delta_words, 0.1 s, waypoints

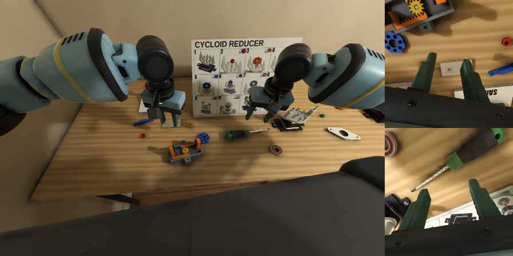R 244 376 307, 0 100 0, -98 0 19, 56. L -78 347 269, 0 100 0, -96 0 28, 36. Base. Camera 467, 0 82 57, 100 0 0

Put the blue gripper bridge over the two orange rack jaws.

R down 1 tipaway 0 L left 64 down 5 away 37 cw 22 B500500500
